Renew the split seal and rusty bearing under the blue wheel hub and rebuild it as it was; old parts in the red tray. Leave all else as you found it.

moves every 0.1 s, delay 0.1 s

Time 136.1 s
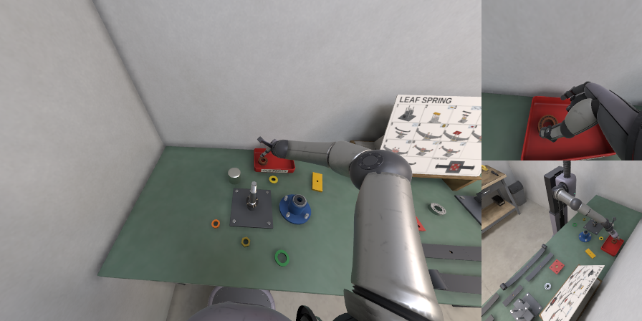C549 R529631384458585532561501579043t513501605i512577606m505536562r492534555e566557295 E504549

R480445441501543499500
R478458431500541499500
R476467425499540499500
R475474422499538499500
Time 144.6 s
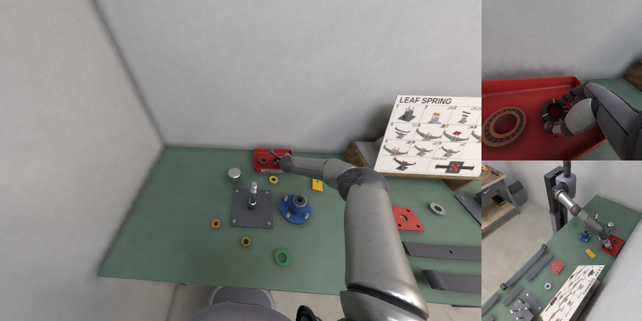C549 R548657387464585539574500567029t512511604i512566605m505537553r491536547e567576297 E504549

Rt500496500i500504500
Rt500489500i500512500m500499504r500499504
Rt500489499i500513499m500500505r500498505
Rt500491500i500512499m500500506r500498505
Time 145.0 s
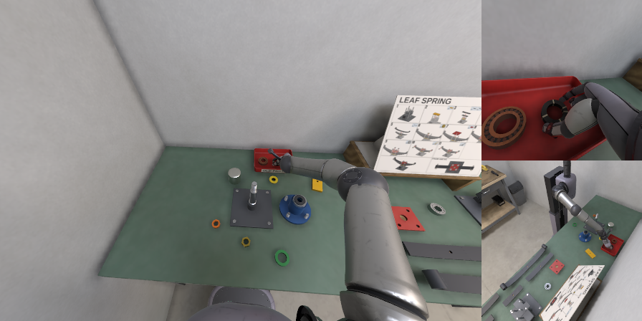C549 R548657387464585539574500567039t512504605i513574606m505537555r492536549e567576297 E504549

Rt500498500i500503500m500500505r500499505
Rt500502500i500498500m500500504r500499504
Rt500503500m500500503
hold
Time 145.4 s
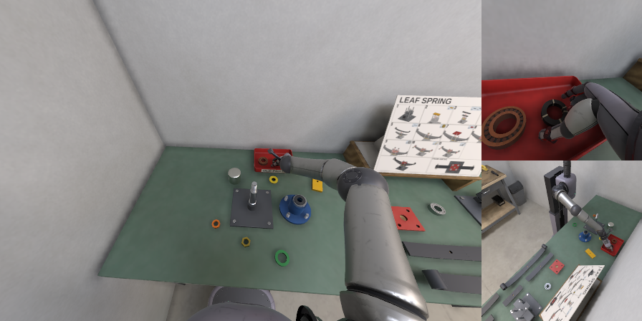C549 R548657387464585539574500567045t513500604i513578605m505537561r492534555e567576297 E504549

Ri500499500
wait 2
R499489499
R499477499500501500500
R499455499500510500500
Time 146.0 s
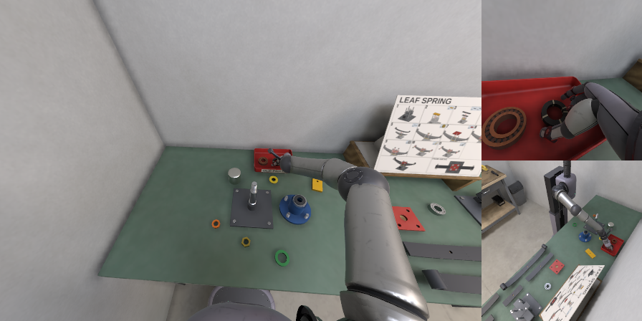C549 R548656387464585539574500567044t513501604i513577605m505537562r492534555e567575297 E504549

R498439497500521500500
R496424489500533500500
R493421476500540500500
R490430455499545500500
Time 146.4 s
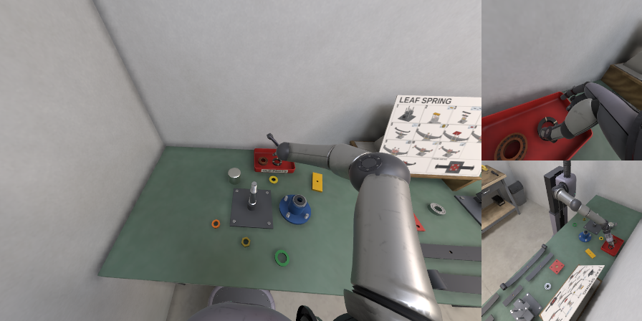C549 R548632385478584549591501541044t513501604i513577605m505537562r492534555e566559296 E504549

R488446436499547499500
R487467421499546499500
R486483413499543499500
R486494410499540499500
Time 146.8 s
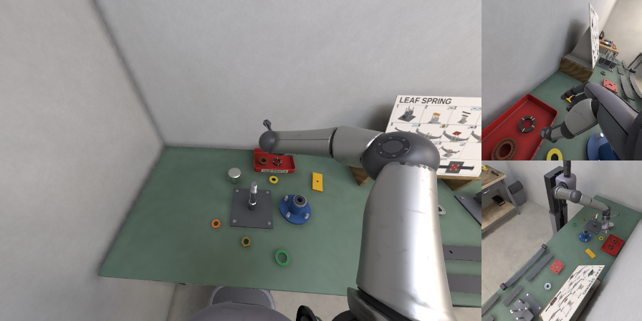C549 R545618363504585553599501490044t513501604i513577605m505537562r492534555e563546293 E504549

R487498409499539499500
R487499409499539499500
R487499409499539499500e492488496
R487500409499538499500e486481494
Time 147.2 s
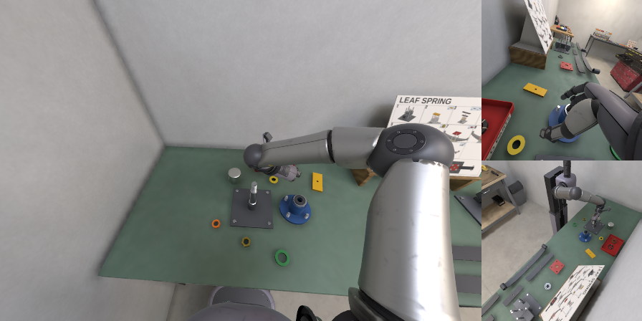C549 R542618333527585546586501448044t513501604i513577605m505537562r492534555e561542291 E504549

R487500410499538499500e486480493
R488500410499539499500
R488503411499539500500
R489514414499538500500
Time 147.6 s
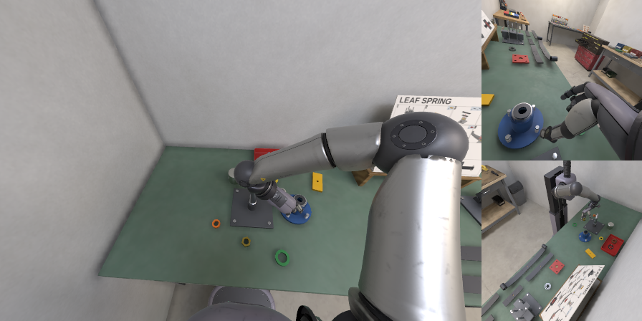C549 R539618303544585530556501417044t513501604i513577605m505537562r492534555e559537289 E504549

R490529421499535500500
R491550438499528500500
R493565456499520500500
R495565475
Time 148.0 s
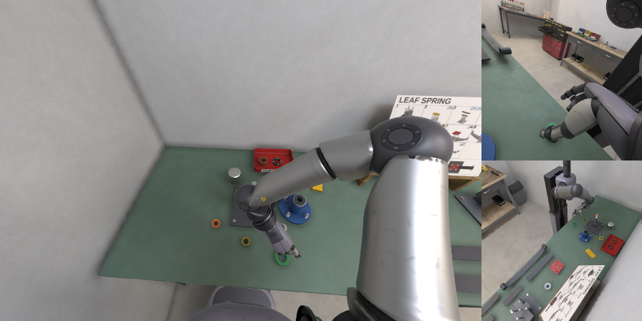C549 R537632280551585514526500403044t513501604i513577605m505537562r492534555e556544294 E504549

R497553488500505500500
R499532495
R499515498
hold
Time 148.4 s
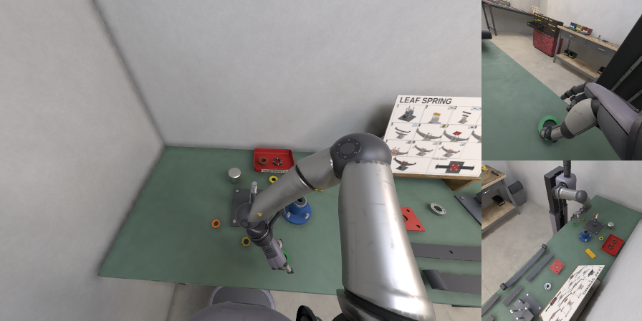C549 R536646277552585512521500402044t513501604i513577605m505537562r492534555e552553298 E504549

hold
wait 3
R498512502
R496523505
R496528505
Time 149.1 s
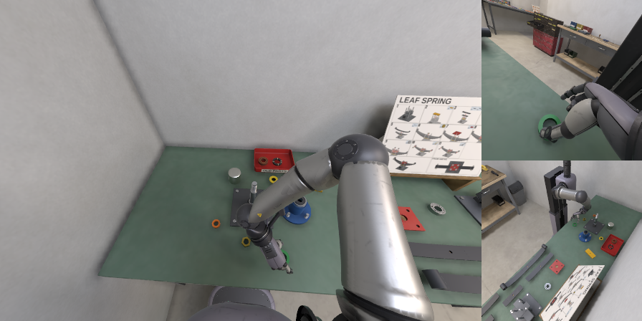C549 R536648277552585512521500402044t513501604i513577605m505537562r492534555e551556300 E504549

R497525503
R499520501
R500516499t500504500i500495500
R499510499t500512500i500487500
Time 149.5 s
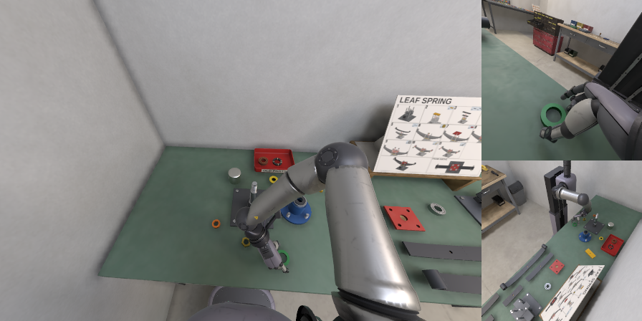C549 R536656278552585511521500402044t513501604i513577605m505537562r492534555e548562301 E504549

R499505499t500512500i500487500
R499501500t500511500i500488500
Rt500509500i500495500
Rt499500500i500497500
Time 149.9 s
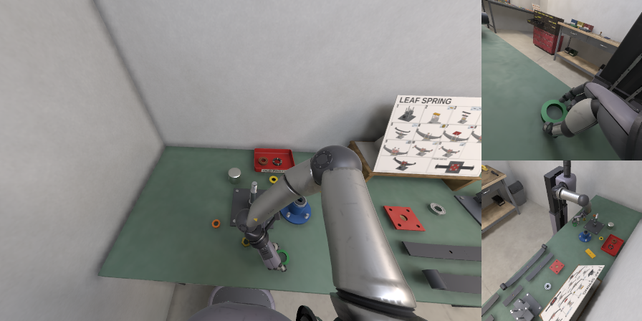C549 R535658278552585512522500402028t513511605i513565605m505537562r492534555e548563301 E504549

Rt500505500i501492499m500500498r500500498
Rt500511499i501486498m500500497
Rt500513498r500500497
Rt500516498i501485497m500500497
Ri502485497r500500498
Rm500500497r500500498
Rr500500498
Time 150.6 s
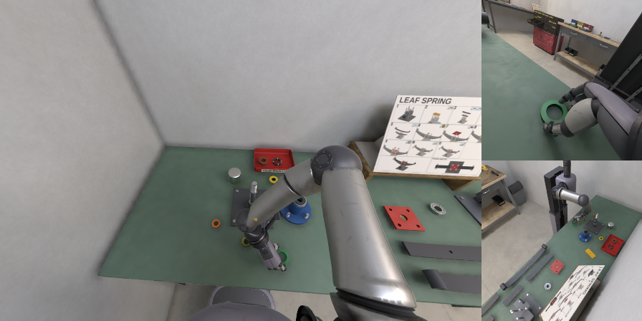C549 R535658278552585512522500402027t513511605i512563605m505537558r492534552e548563301 E504549

Rt500510499i501489498m500500497r500500498
Rt500506499i501493499r500500498
Rm500500498r500501498
Rt500508499r500501499
R500496500i500492499
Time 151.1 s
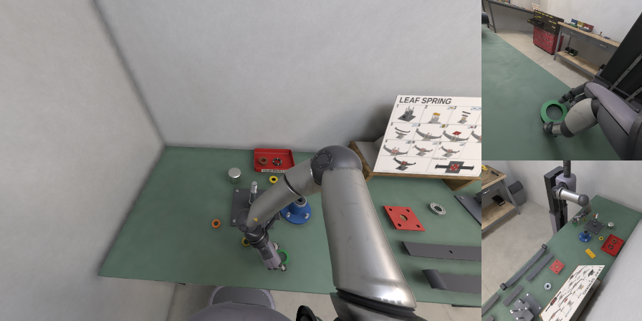C549 R535658278552585512522500402028t513510604i513564605m505537554r492534549e548563301 E504549

R500488500t500510499i500491498r500501499
R500473499500497500500t500512499i500489498m500501499
R499456499500492500500t500510499i501491498r500501499
R498441501500486500500t500508499i501493499
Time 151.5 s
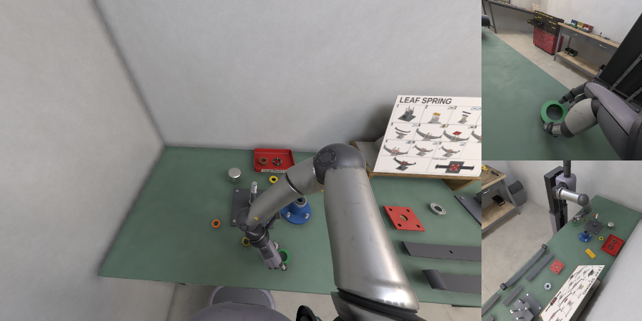C549 R535653278551585512523500403028t513510604i512563605m505537554r492535548e549557300 E504549

R496431506500482500500t501508500m500500501
R491429515500479499500t501509499i501492499
R485432527500477499500t501511499i501490499m500499500
R479441540500476499500t501513499i501488499m500500499
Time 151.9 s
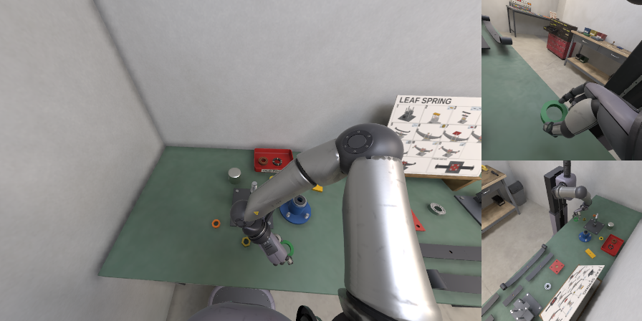C549 R534631282547585523543501410028t513510604i512564605m505538554r492536547e551540293 E504549

R473452551500477499500t501514499i502487498
R469462559500478499500t501515498i502485497
R467469563500479499500t501515498i502484497e474491496
R467472565500480500500r500501499e468491495
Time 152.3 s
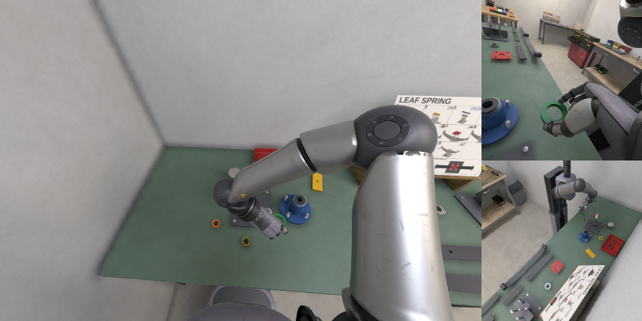C549 R525615299540585534565500424027t513511605i513564606m505538553r492536547e545535290 E504549

R467474565500480500500e463489493
R471482556500482500500e468495496
R478494541501484500500
R487504525501489500500
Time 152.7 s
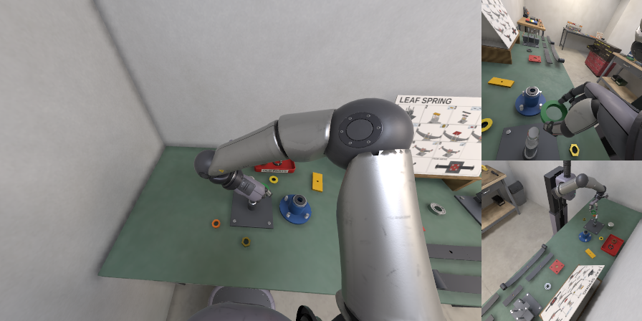C549 R515608318533585541578500438027t513511605i513563606m505538553r492537547e537532289 E504549

R494506512501493500500
Rt501511499i501489498
Rt500507500i500493499
Rr500499501
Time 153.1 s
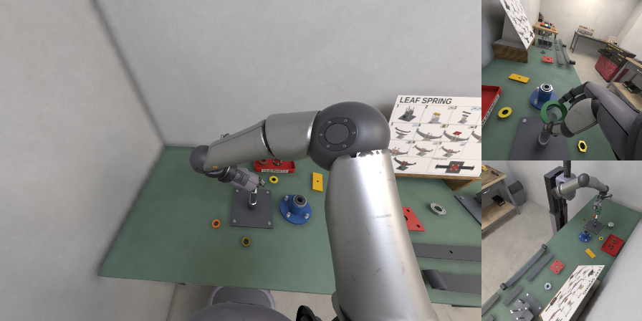C549 R512609324529585545584500446027t513511605i513564606m505538553r492537547e533534289 E504549

Rt501507499m500500501
R500499500t501508499r500499502
hold
hold
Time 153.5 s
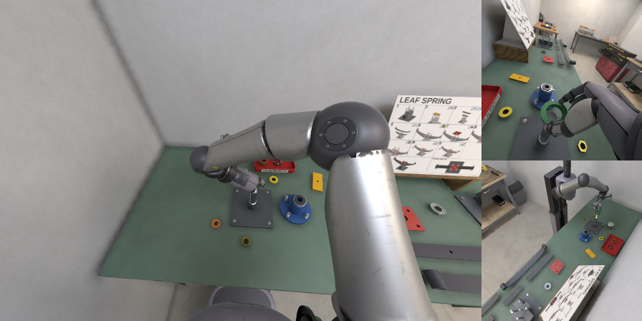C549 R512609324528585545584500446028t513510605i512564606m505538554r492536548e533534289 E504549

hold
R500502499
R501507499
R501522499
R501537500
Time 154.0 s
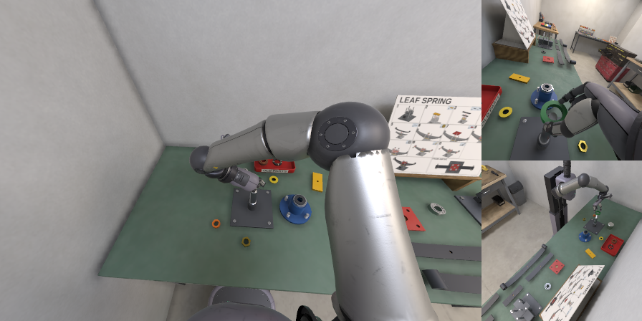C549 R512610324529585545584500446028t513510605i512564605m505538554r492535549e533535290 E504549

R500550500
R499556499
R499558499t500509499i501492499
R500556498t500510499i502491498r500500499
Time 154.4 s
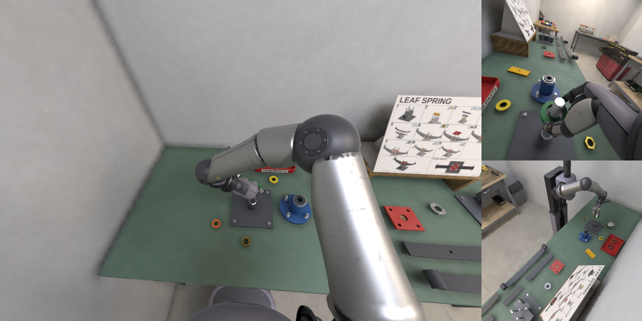C549 R512627324529585545584500446028t513510605i512564605m505538554r492535549e529545295 E504549

R500546499t500512499i502489498m500500499
R500534499t500513499i501488498r500501499
R499523499t500515498i501486497
R500517499t501509499i501491499
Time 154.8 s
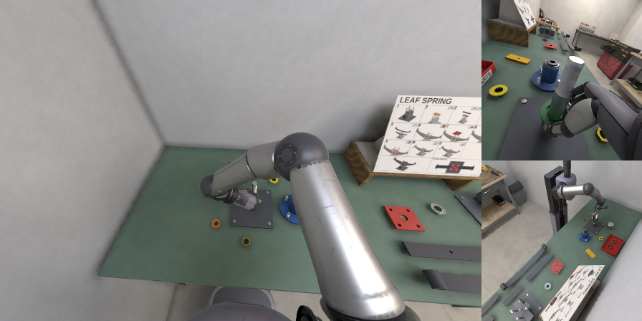C549 R512642324529585545584500446028t513511605i512564605m505538553r492536548e526554298 E504549

R499511499t500503500i501497500r500499500
Rt500499500i500501500
Rt500498500i500502500
Rt500496500i500503500
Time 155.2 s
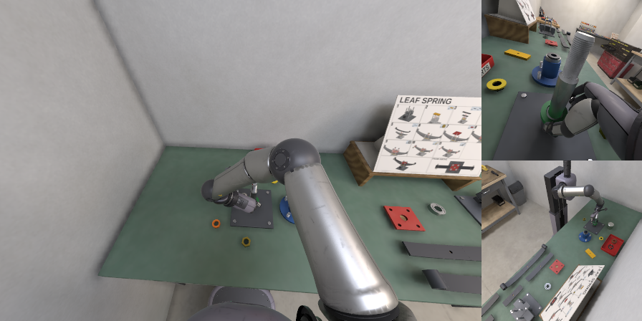C549 R512645324529585545584500446030t513509605i513565605m505538553r492535548e525556298 E504549

Rt500496500i500504500
Rt500491500i500512500m500499504r500499504
R500499499t500494500m500499506
Rm500499506r500499505
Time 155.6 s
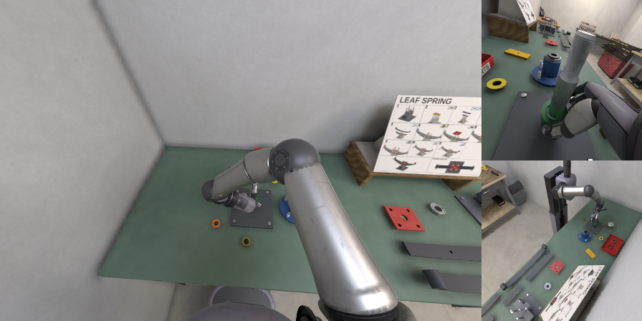C549 R512646324529585545584500446042t512502605i513575606m505537556r492534550e525556298 E504549

Rm500500505r500499505
Rm500500504
hold
hold
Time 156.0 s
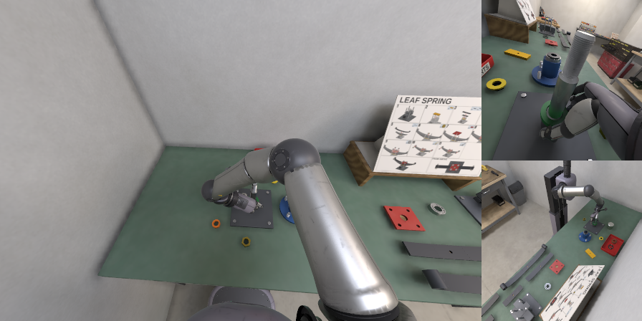C549 R512646324529585545584500446044t513501605i513578605m505536562r492533555e525556298 E504549

R500490500
R500479500
R500467499500499500500
R500461499
R500458499500498500500
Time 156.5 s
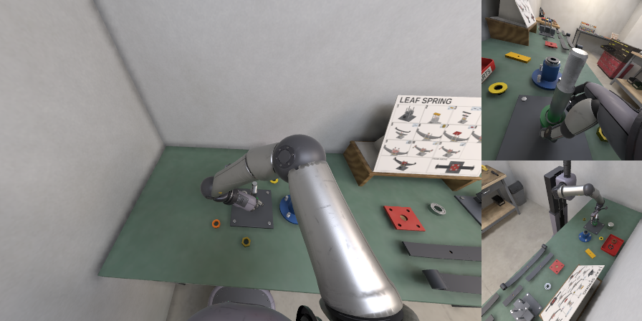C549 R512639324528585545585500447044t513500605i513578605m505536562r492533555e527550297 E504549

R499457499
R500456499
R500456500500499500500
R500456499500498500500
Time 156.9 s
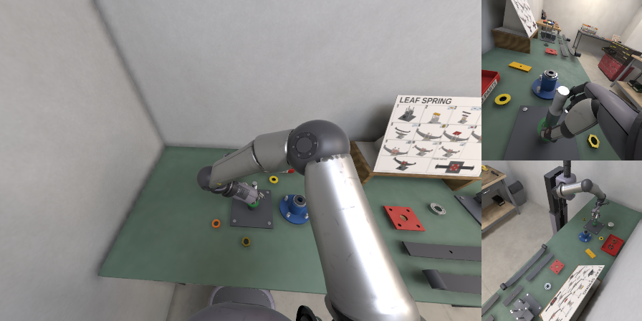C549 R512624324527585545585500448044t513501605i513578605m505536562r492533555e531540293 E504549

R500456500
R500456499
R503459499500499499500
R521469499500498499500
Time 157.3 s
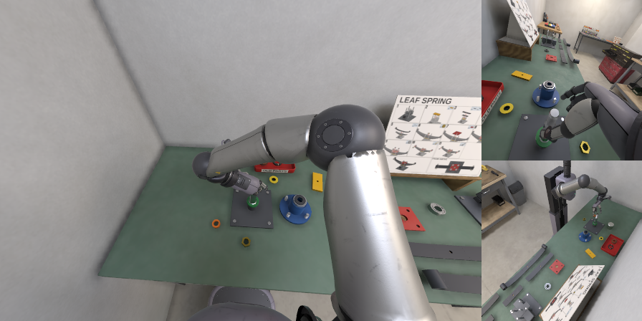C549 R512611324526585546586501450044t513501605i513578605m505536562r492533555e534534290 E504549

R543481499500497500500
R566495499500497500500
R579504499500497500500
R585510499500497500500
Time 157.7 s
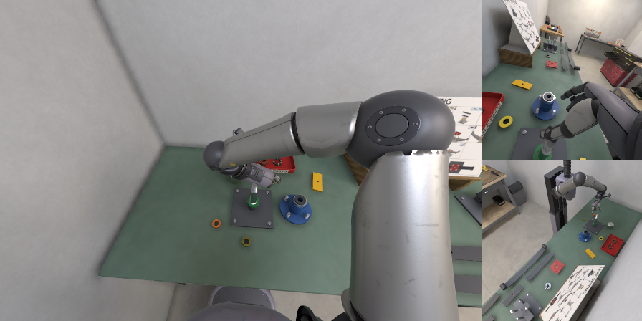C549 R527604324525585547588500452044t513500605i513578605m505536562r492533555e551527284 E504549

R586511498500497500500
R586511498500497500500
R586511498500497499500
R586512498500497499500
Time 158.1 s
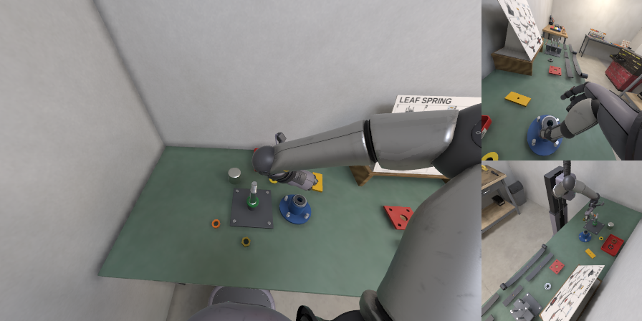C549 R556607325523585548590501456044t513501605i513578605m505536562r492533555e572527275 E504549

R586512498
R586512498500497500500
R586511499
R586511499500497499500
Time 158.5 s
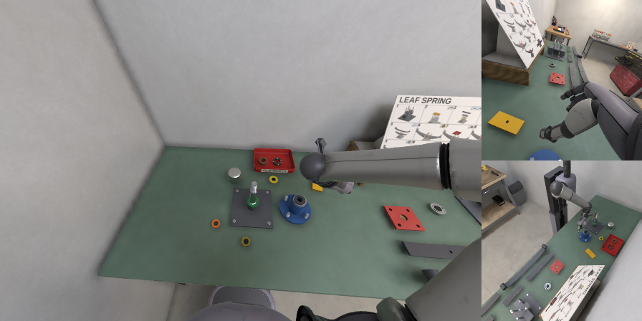C549 R585612325521585548591501459044t513501605i513578605m505536562r492533555e588532262 E504549

R587510499500497499500
R587511499500497499500
R588511499501497499500
R589510499501497499500
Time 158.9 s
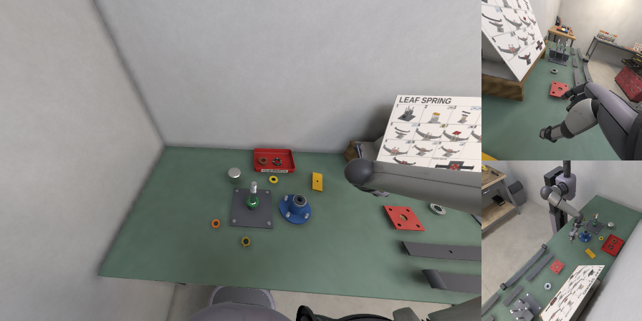C549 R613616325519585549593501462044t513501605i513578605m505536562r492533555e598539251 E504549

R589510499500497498500
R588512499500497498500
R586517500500497498500
R579529500501497499500
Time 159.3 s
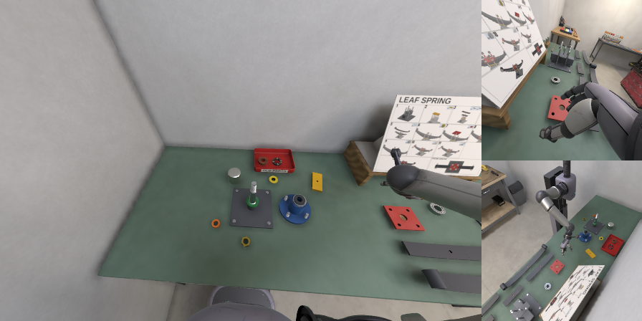C549 R642621325517585549594501466044t513501605i513578605m505536562r492533555e603546248 E504549

R569540499501497499500
R548544498
R528539499
R511524500501499499500
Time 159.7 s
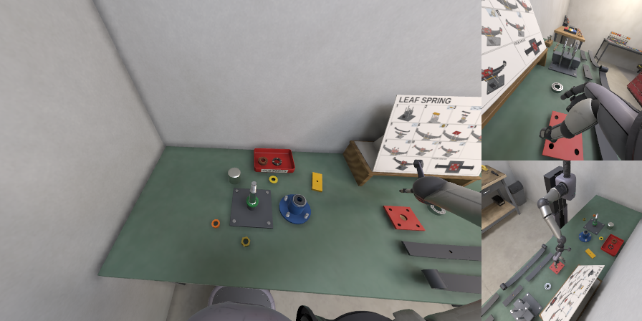C549 R662632325515585550595501469044t513501605i513578605m505536562r492533555e605556252 E504549

R503511500
hold
hold
hold
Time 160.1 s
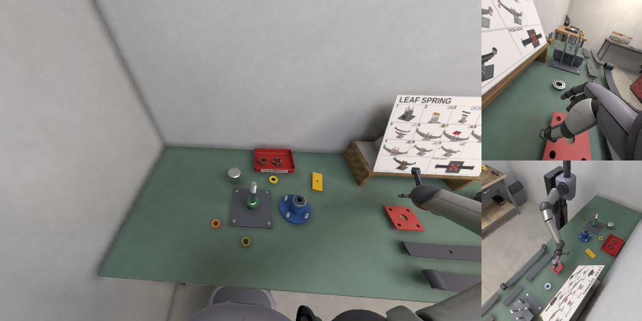C549 R665639325515585551595501470044t513501605i513578605m505536562r492533555e605560255 E504549

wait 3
R499498501
hold
hold
R499498500
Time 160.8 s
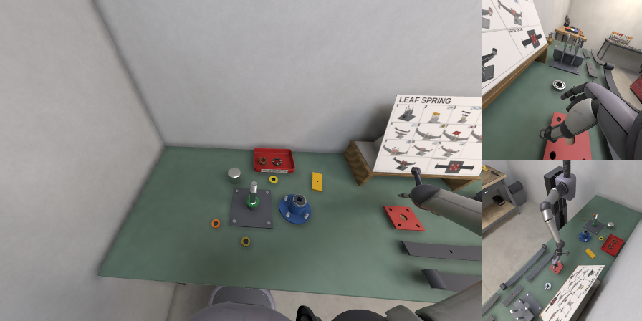C549 R665639325516585551595501470044t513501605i513578605m505536562r492533555e605560255 E504549

hold
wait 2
B500496500
B500485500
B501469500
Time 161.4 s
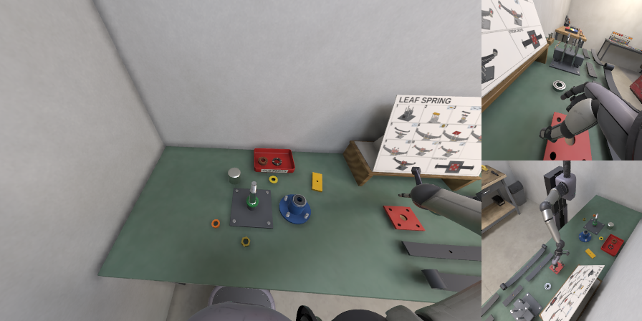C549 R665638325516585551595501470044t513501605i513578605m505536562r492533555e606560255 E504549

B501455500
B501445499
B501442499
B501445500
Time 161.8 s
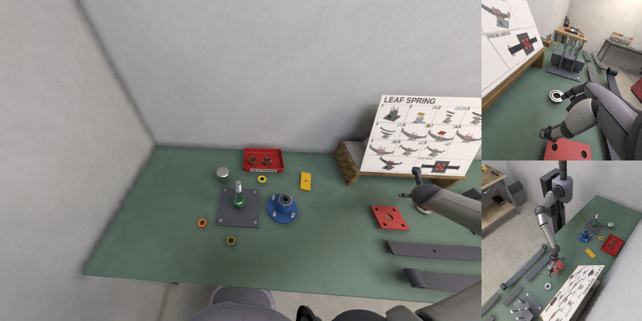C549 R665639325516585551595501470044t513501605i513578605m505536562r492533555e608560255 E504549

B501453500
B500466500
B500482500
hold
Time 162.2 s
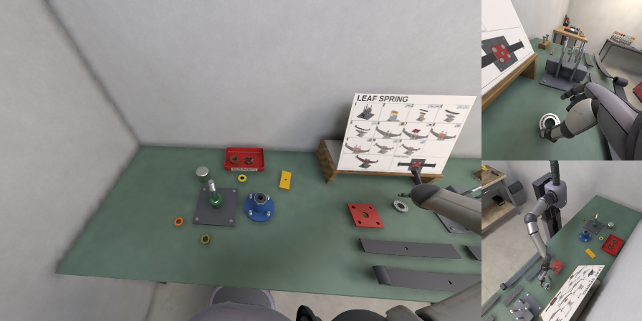C549 R664639325515585551595501470044t513501605i513578605m505536562r492533555e604560255 E504549

hold
hold
hold
hold
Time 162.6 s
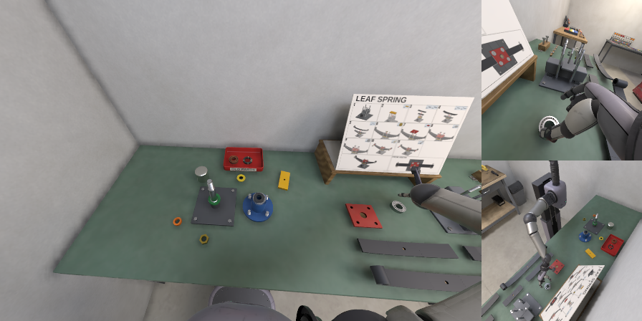C549 R665638325516585551595500470044t513501605i513578605m505536562r492533555e606560255 E504549

hold
hold
R498500500
R499512499
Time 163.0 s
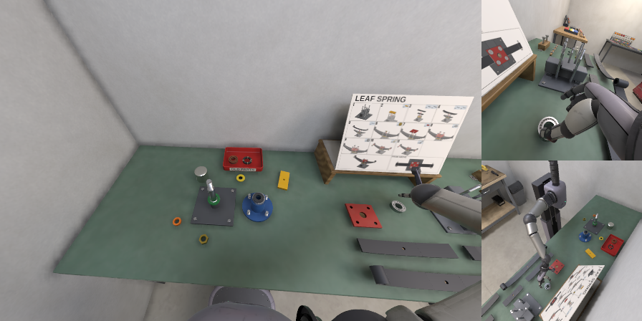C549 R665639325516585551595501470044t513501605i513578605m505536562r492533555e605560255 E504549

R499526499
R499538499
R499542500500500499500
R499538500
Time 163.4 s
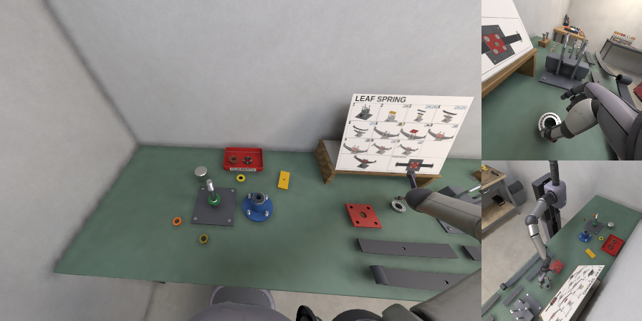C549 R665647325516585551595501470044t513501605i513578605m505536562r492533555e604565260 E504549

R498531500t500504500i500496500
R498519499t500511500i500489500
R498509499t500511500i500489500
Rt500510500i500489500
